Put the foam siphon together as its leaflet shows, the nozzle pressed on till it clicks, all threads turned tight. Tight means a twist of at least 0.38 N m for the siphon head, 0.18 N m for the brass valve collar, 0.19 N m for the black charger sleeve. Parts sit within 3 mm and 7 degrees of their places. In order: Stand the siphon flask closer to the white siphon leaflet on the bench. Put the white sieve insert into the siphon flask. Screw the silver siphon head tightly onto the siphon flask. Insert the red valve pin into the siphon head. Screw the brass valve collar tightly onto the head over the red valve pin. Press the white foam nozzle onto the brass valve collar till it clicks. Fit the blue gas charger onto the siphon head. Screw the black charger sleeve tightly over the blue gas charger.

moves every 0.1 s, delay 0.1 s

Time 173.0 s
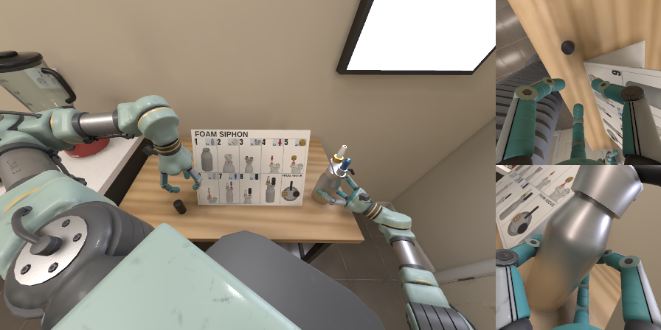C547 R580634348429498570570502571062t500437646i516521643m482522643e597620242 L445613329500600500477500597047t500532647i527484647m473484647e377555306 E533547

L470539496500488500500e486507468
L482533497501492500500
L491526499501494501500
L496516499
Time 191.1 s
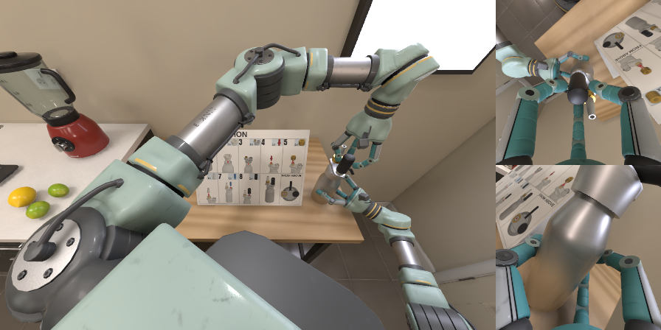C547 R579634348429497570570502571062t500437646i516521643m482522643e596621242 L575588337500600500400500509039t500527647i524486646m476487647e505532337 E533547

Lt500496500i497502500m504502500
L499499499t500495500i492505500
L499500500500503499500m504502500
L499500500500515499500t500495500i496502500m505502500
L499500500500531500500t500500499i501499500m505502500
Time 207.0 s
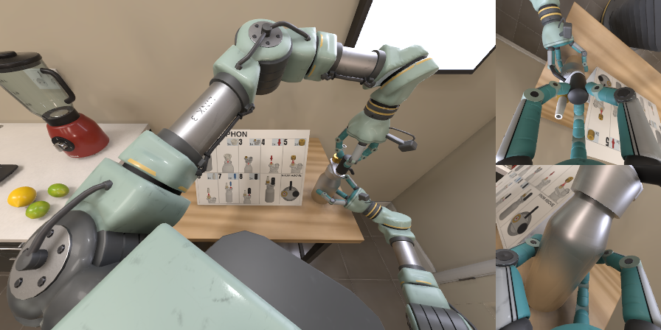C547 R579634348429497570570502571062t500437646i516521643m482522643e596621242 L575589337500600500446500416026t500521646i517487646m481491646e505523333 E533547

L499499500500521500500t500483491i480518486
Li481519487m525508487
hold
Lt500482491i483519487m527507486
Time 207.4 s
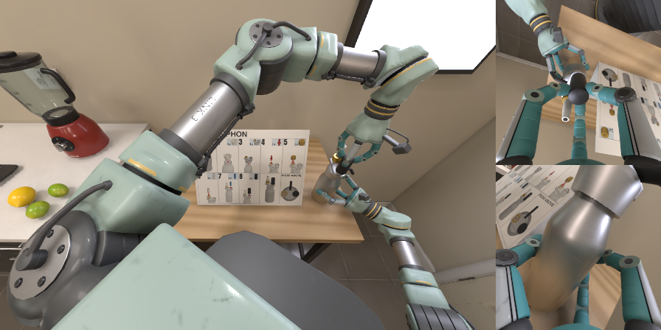C547 R579634348429497571571502571062t500437646i516521643m482522643e596621242 L575589337500600500433500426026t500521646i516487646m480492646e505523333 E533547

R499499500500500500500 L499499500500500500500
hold
Li483520487m527506486
R499499499
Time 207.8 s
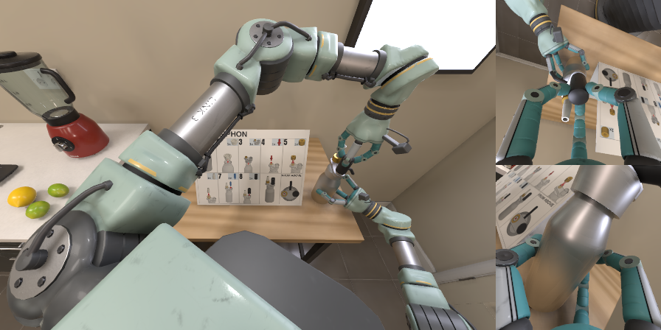C547 R579634348429497571571502571062t500437646i516521642m482522643e596621242 L575589337500600500433500426026t500521646i516487646m480492646e505523333 E533547

L498499499
Rt501523500i497491498m497487500 Lt500486494i484515490m521507490
R499498499t500509500i499496499m500497500 Lt500494498i495507497m509502497
R499497499t500499500i501500500m499500500 L499498499t500501500i501500500m499500500
R499496499t500498500i502500500m498501500 Lt500502500i502499500m499499500
R499494499t500497500i503501500m496501500 L499497499t500503500i503499500m498498500
Rt500497500i504501501m495501501 L498489499t500503500i503498500m498497500
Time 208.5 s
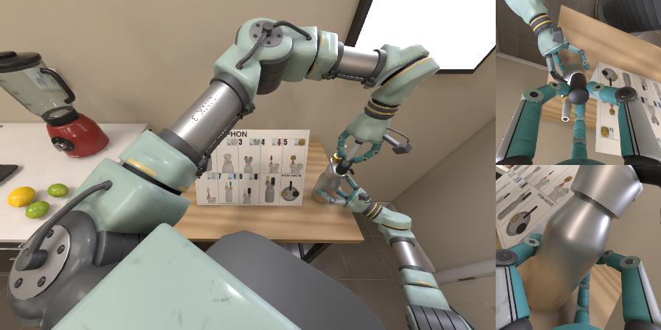C547 R579633348430498571571502571066t500434646i516523642m482523643e596621241 L575589337500600500433500426031t500524646i518486646m478491646e505523333 E533547

Rt500492500i522509503m478509503 L498479499t500512500i511495500m491492500
R498496499t500486500i536512504m467511504 L496466498i511496500
R499496498t500490501i535511503m467510503 L494458496m493494500
R504495493t500496501i524506501 L486459491
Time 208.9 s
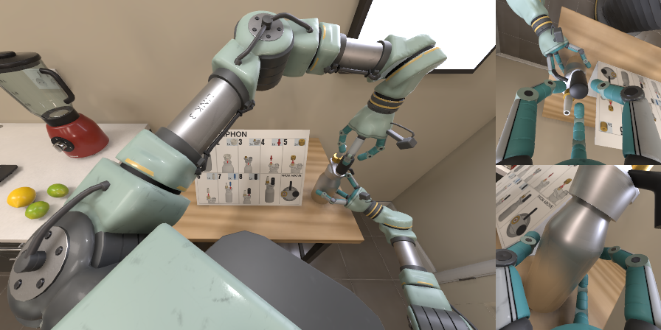C547 R579632348429497571571502571105t500423646i541531647m458531647e596621241 L575582336500600500433500426051t500534646i528482646m471484646e504518331 E533547

R511493486t500504500m489501499 L478467486
R519491479t500506500i505500500 L473476483
R525488474t500507500 L474483484
R528487471t500507500 L481489489
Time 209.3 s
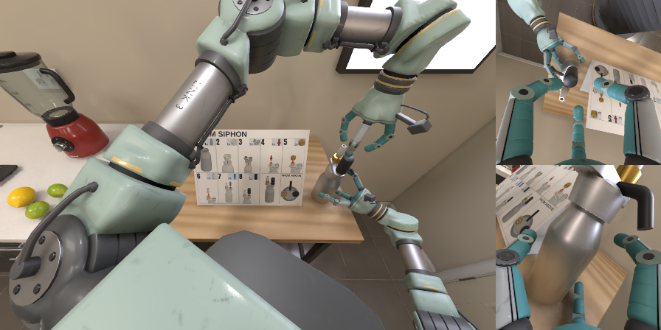C547 R583631344429497571571502571123t500426647i558534647m442534647e600620236 L569572333500600500433500426055t500536646i530482646m469482647e497511331 E533547

R529487470
R526488473
R522490477
R514492484 L498499499
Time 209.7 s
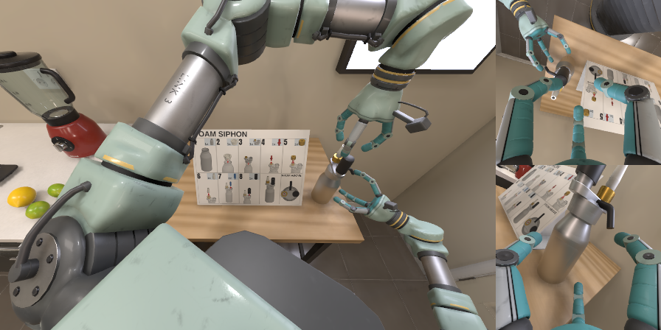C547 R591628336429498571571502571120t500432647i558534647m442534646e605619230 L566570331500600500433500426055t500536646i530482646m469482647e495510332 E533547

hold
hold
hold
hold
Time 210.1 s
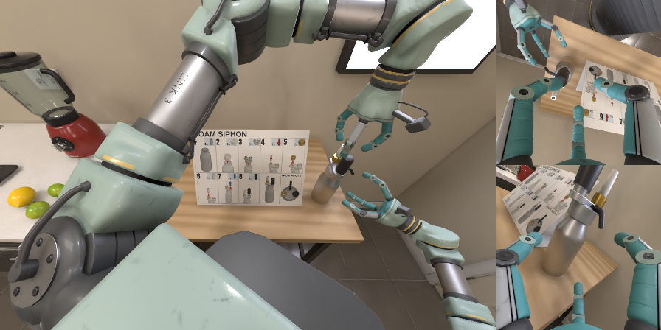C547 R595626332429497571571502571119t500432647i558534647m442534646e607618227 L566570331500600500433500426055t500536646i530482646m469482647e495509332 E533547

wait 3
R497499500
hold
hold
R497498500
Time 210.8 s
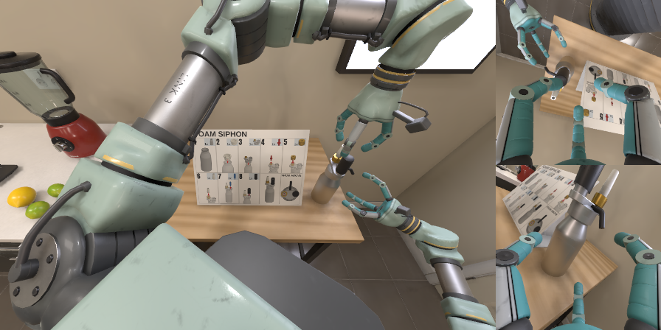C547 R595626332429497571570502571119t500432647i558534647m442534646e607619227 L566570331500600500433500426055t500536646i530482646m469482647e495509332 E533547

R498498500
hold
hold
hold
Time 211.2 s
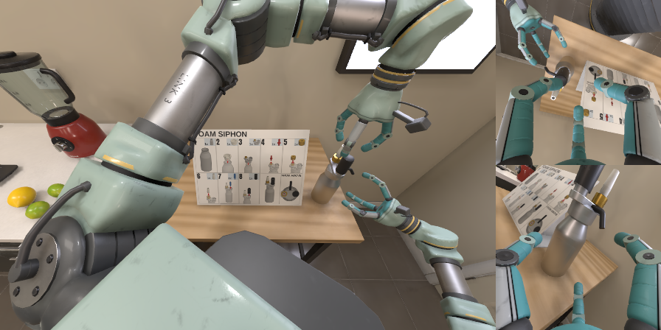C547 R595626332429497571570502571119t500432647i558534647m442534646e607619227 L566570331500600500433500426055t500536646i530482646m469482647e495509332 E533547

hold
hold
hold
hold
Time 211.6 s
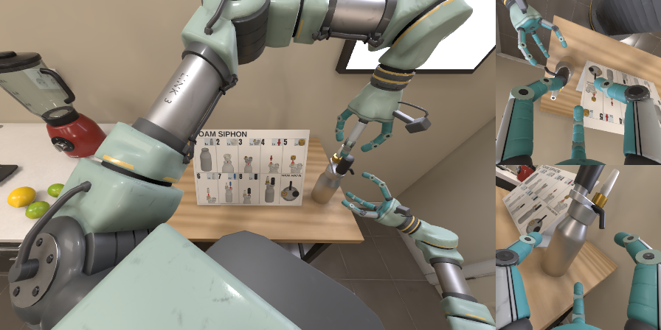C547 R595626332429497571570502571119t500432647i558534647m442534646e607619227 L566570331500600500433500426055t500536646i530482646m469482647e495509332 E533547

done
